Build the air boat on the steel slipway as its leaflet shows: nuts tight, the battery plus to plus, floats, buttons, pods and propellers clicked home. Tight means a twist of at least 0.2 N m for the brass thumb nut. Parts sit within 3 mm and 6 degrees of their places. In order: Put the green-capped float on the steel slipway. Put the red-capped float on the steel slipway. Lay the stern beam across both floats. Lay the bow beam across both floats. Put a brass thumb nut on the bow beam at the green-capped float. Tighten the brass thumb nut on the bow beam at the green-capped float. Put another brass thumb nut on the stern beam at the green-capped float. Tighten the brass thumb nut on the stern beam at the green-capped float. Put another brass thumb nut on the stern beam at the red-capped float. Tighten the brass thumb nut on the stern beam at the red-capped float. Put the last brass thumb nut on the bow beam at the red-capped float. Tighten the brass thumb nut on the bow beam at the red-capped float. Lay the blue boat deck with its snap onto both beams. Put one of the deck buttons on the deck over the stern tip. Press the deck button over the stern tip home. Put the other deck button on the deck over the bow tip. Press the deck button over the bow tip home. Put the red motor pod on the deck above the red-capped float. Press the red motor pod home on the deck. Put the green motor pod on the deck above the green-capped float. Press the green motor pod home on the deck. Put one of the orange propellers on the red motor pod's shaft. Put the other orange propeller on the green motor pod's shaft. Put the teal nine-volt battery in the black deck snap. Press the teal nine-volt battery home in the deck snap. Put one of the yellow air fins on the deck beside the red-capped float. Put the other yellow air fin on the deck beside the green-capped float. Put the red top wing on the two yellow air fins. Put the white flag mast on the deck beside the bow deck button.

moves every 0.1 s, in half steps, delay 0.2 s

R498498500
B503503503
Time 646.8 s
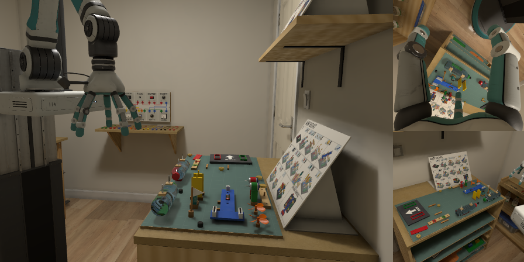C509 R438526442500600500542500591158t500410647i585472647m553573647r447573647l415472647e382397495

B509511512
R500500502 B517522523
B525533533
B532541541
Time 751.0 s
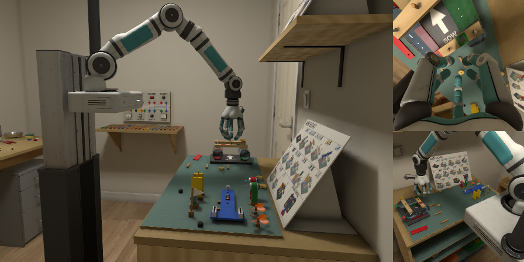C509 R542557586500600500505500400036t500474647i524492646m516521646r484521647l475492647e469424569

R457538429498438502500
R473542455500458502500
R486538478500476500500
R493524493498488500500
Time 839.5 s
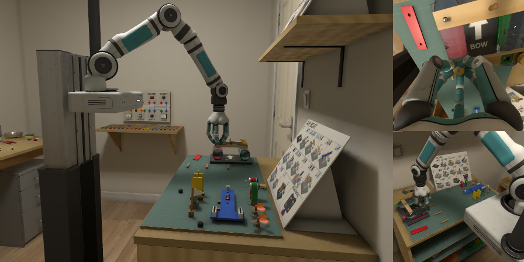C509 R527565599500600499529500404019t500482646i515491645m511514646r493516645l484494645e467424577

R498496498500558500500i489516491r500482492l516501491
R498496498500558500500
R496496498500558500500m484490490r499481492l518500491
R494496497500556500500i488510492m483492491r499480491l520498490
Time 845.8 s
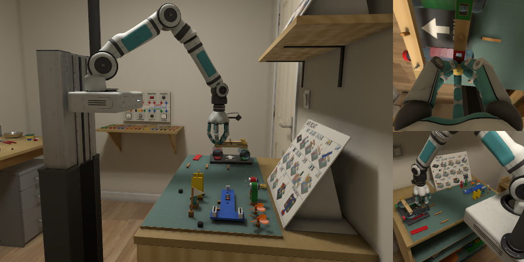C509 R528565599500600500419500441019t500484646i516498645m512512646r487514647l485491646e466423577

Rt500503499i497501499m496498499r502495498l504504498
Rt500499500i500501500m500500501r499500500l499500500
R494500499500500500500i500501500m500501500r499500500
Ri500500499m499501500r499500500
Rt500500499i501500499m499502499r499500499l499501499
Rt500497499i502499499m500503499r497502499l497500499
Rt500492500i507497500m502508500r496505500l492499500
Rt500491500i508495500m503509500r498505500l492500500
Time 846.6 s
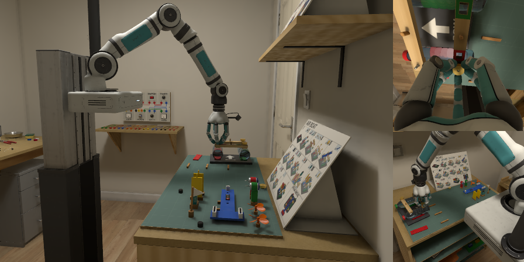C509 R528565599500600500419500442024t500481646i519497646m514514646r487516647l483490646e466423577

R498498498t500495501i506496501m502505501l495501501
Ri502498501
Rt500501500i499499501m499500500
Rt500501500l500501500
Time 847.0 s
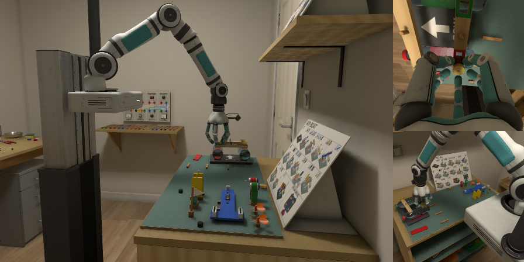C509 R527565599500600500419500441037t500473646i526493646m516521646r484521646l476491647e466424577

Rm499500500
hold
R498494498
R498480498
R498464496500498500500
R504464480500486500500
R512472461500472500500
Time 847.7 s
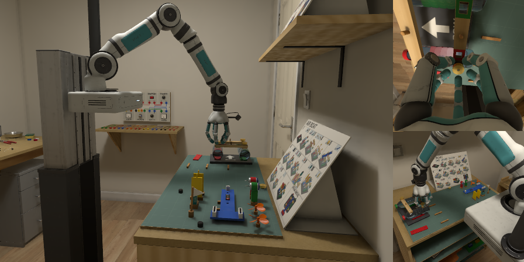C509 R528564599500600500419500441036t500474647i525492647m515521646r484521646l475492647e466423577

R523482436500452500500
R534490413500434500500
R537494401500426500500
R537494397500422500500
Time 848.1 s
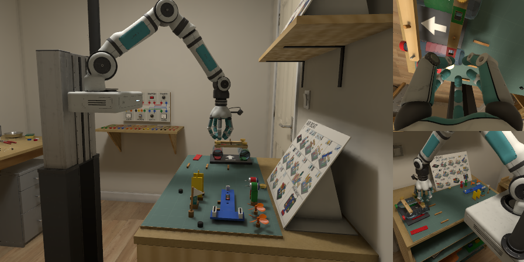C509 R531558591500600500433500425036t500474647i525492647m515521646r484521646l475492647e465419572

R537496397500420500500
R539498398500422500500
R539498398498422498500
R539498398498420498500
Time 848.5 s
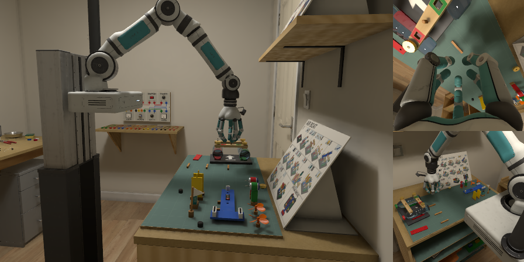C509 R539557570500600500485500401036t500474647i525492647m515521646r484521646l475492647e468421561

R539500398500420500500
R537502397500420500500
R539504398500420500500
R539506400498422500500
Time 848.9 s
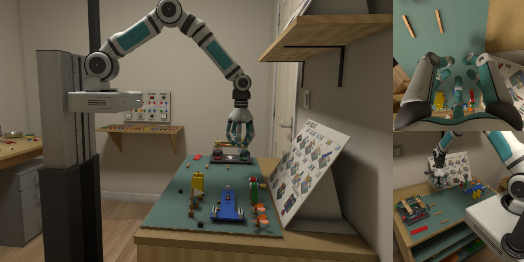C509 R548557547500600500543500410036t500474647i525492647m515521646r484521646l475492647e472426550

R539510400498422500500
R537516399500422498500
R532526409500428498500
R526534424500438500500
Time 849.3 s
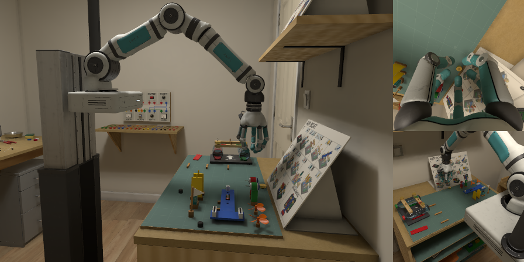C509 R557559525499600500586500449036t500474647i525492647m515521646r484521646l475492647e477434539

R517538452498456500500
R509536477498474498500
R501520492498488498500
R498504498
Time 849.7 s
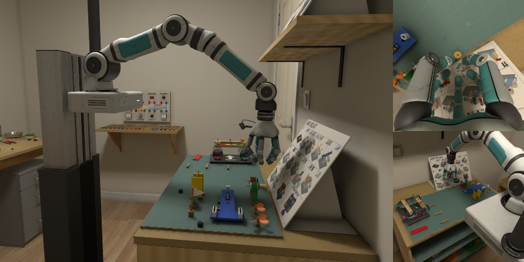C509 R563566509499600500600501492036t500474647i525492647m515521646r484521646l475492647e481447531

R498498500500500500500
hold
hold
hold
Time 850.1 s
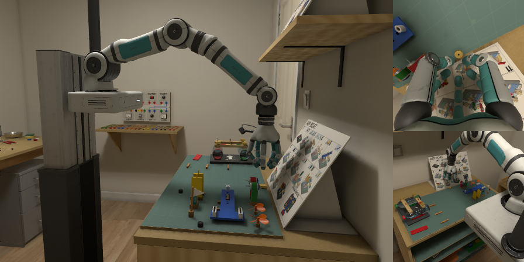C509 R563569508500600500600500498036t500474647i525492647m515521646r484521646l475492647e482449530

hold
R496524500
R496550502
R496558500
R498552500
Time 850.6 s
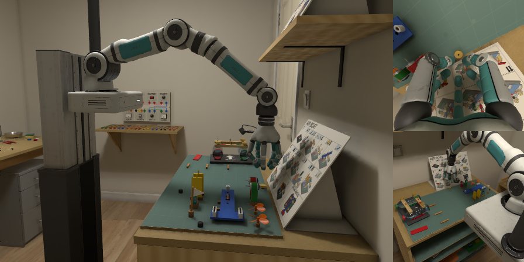C509 R563571508500600500600500498036t500474647i525492647m515521646r484521646l475492647e482451530

R496548500
R498542500
R498534500
R498524500
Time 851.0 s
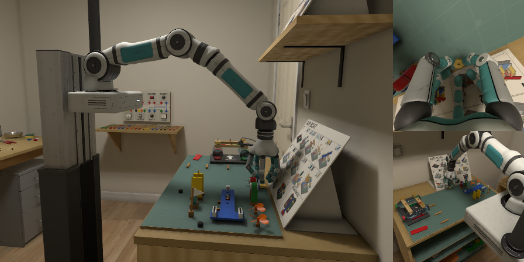C509 R563583508500600500600500498036t500474647i525492647m515521646r484521646l475492647e484459530

hold
hold
R498500500
hold
